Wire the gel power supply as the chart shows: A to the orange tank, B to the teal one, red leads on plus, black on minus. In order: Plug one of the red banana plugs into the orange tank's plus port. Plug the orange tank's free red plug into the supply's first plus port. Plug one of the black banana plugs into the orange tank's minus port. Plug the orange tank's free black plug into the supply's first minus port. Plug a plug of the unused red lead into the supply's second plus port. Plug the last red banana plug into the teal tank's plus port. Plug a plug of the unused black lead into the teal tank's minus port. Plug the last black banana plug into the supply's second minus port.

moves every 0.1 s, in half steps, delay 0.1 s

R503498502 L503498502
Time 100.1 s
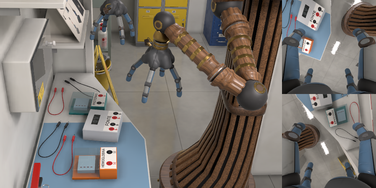C531 R471693705497599489453508588195t500390679i609500679m500609679r391500679e497654810 L520702599491599505534498594195t500610679i610500679m500390679r390500679e607680549

B500503502
B499510508
B497520515
B495530522
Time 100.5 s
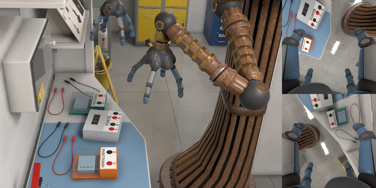C531 R471693701497599488451509587195t500390679i609500679m500609679r391500679e496653807 L522702595492600505533498594195t500610679i610500679m500390679r390500679e608680548

R504498491 B494539528
B493546533
B491550537
B491552539
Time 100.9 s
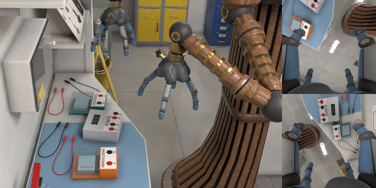C531 R476693664498599488442508581195t500390679i609500679m500609679r391500679e489653771 L538702564491600504523498597195t500610679i610500679m500390679r390500679e630680526

B491553540
B491551538
B492548536
B493542532
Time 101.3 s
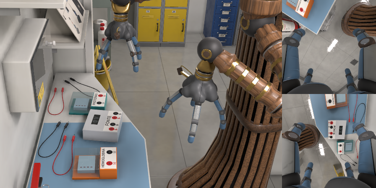C531 R485693630499599489434508575195t500390679i609500679m500609679r391500679e487653743 L556702537490599504513497599195t500610679i610500679m500390679r390500679e649680511

B494535527
B496526520
B498517512
B499507505
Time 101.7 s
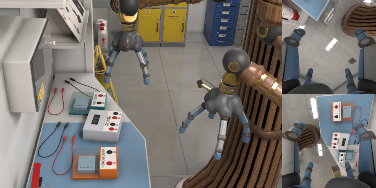C531 R493693606500599489429508570195t500390679i609500679m500609679r391500679e487654717 L571702519490599503505497600195t500610679i610500679m500390679r390500679e667680498

hold
hold
hold
hold
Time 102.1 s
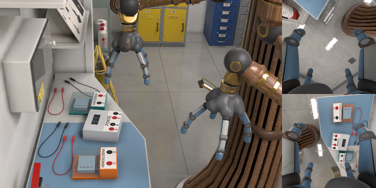C531 R493693606500599488429508570195t500390679i609500679m500609679r391500679e487654714 L572702519490600503505498600195t500610679i610500679m500390679r390500679e669680496

hold
hold
hold
hold
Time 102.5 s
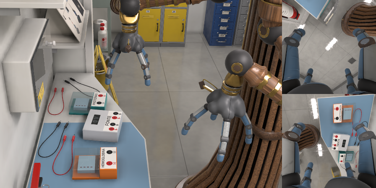C531 R494693605500599489429508570195t500390679i609500679m500609679r391500679e487653713 L572702518490599503505498600195t500610679i610500679m500390679r390500679e669680497

Rt500498498i500500499m500500499r500500499
Rt500513504i485500504m500485504r515500504
Rt500523507
Rt500523507i485500504m500485504r515500504
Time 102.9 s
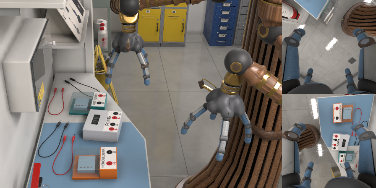C531 R493693606500599488429508570185t500397681i602500681m500602681r398500681e487653713 L572702518490599503505498600195t500610679i610500679m500390679r390500679e669680497

Rt500523505i485500503m500485503r515500503
Rt500528501i485500502m500485502r515500502
Rt500530499i485500502m500485502r515500502
Rt500530496i485500501m500485501r515500501
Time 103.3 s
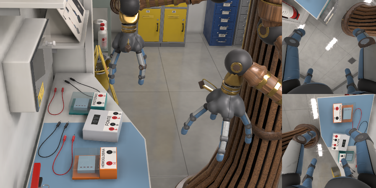C531 R493693605500599488429508570131t500433687i583500685m500583685r417500685e487653713 L572702518490599503505498600195t500610679i610500679m500390679r390500679e669680497

Rt500529493i485500501m500485501r515500501
Rt500528491i485500500m500485500r515500500
Rt500527488i486500499m500485499r514500499
Rt500523488i487500499m500488499r513500499
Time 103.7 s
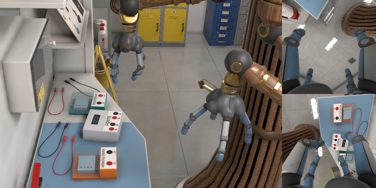C531 R493693605500599488429508570075t500471678i565500685m500565685r435500685e487653713 L572702518490599503505498600195t500610679i610500679m500390679r390500679e669680497

Rt500519490i489500500m500491499r511500500
Rt500516491i490500500m500493498r510500500
R503498502t500515492i490500500m500495498r510500500
R505496504t500514491i489500499m500496498r511500499
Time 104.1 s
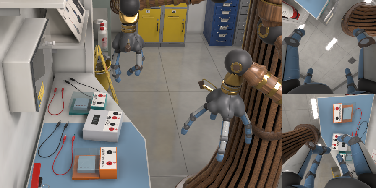C531 R493693605500599488429508570037t500496664i551500685m500553683r449500685e487653713 L572702518490599503505498600195t500610679i610500679m500390679r390500679e669680497

Rt500516484i489500499m500496498r511500499
R502498504t500516485i489500498m500496498r511500498
Rt500515485i489500498m500496498r511500498
Rt500514484i489500498m500496498r511500498
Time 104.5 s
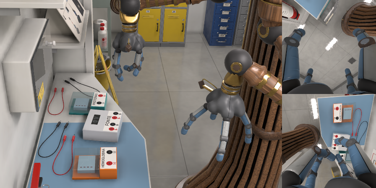C531 R494692605500599488429508570011t500517647i538500683m500548681r462500683e487653713 L572702518490599503505498600195t500610679i610500679m500390679r390500679e669680497

R499498502t500513483i490500498r510500498
R492496494497502500500t500509485i490500497r510500497
R480490483495504504500t500505490i490500497r510500497e502514484
R462484470491508506500t500502493e503522475
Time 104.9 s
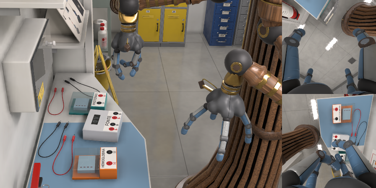C531 R492692604500599487429509570000t500532627i525500681m500545679r475500681e487653713 L572702518490599503505498600195t500610679i610500679m500390679r390500679e669680497

R446480458487512508500t500501495e505528469
R432478450484516508500e508536462
R418478450481518509500e513546452
R405484453481522509500t500501500e517552450
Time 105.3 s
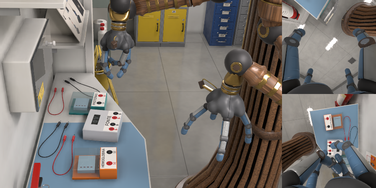C531 R479688594494597478436513576000t500534621i520500679m500545679r480500679e488659706 L572702518490599503505498600195t500610679i610500679m500390679r390500679e669680497

R397496462484528508500e520556445
R391512472488532506500t500500501e525560442
R392532485490534503500e530562442
R398556500496534499500e536564444
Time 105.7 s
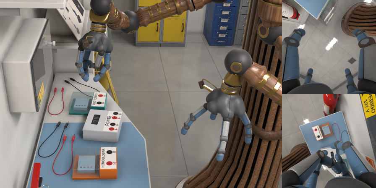C531 R455688585486595471453519586000t500534622i520500679m500545679r480500679e492671695 L572702518490599503505498600195t500610679i610500679m500390679r390500679e669680497

R409582515502534497500t500500499e540564445
R424606529508534496500t500500498e545566449
R443624540512532494500t500500499e546564454
R465636548516528492500e547560460
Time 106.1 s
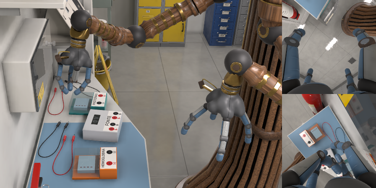C531 R436708589486596477476519595000t500534620i520500679m500545679r480500679e500684683 L572702518490599503505498600195t500610679i610500679m500390679r390500679e669680497

R484640553520524490500t500500501e546554464
R498636553521520488500t500500501e544546468
R511624553520516490500e540540472
R520606547517512490500e534532478
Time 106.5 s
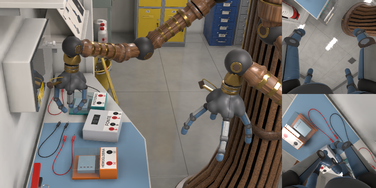C531 R433738601494600493493507600000t500534621i520500679m500545679r480500679e510696676 L572702518490599503505498600195t500610679i610500679m500390679r390500679e669680497

R520586540516508492500e526524482
R518560530514506495500t500500499e516514485
R514534518507504498500e510508490
R506512509503502500500
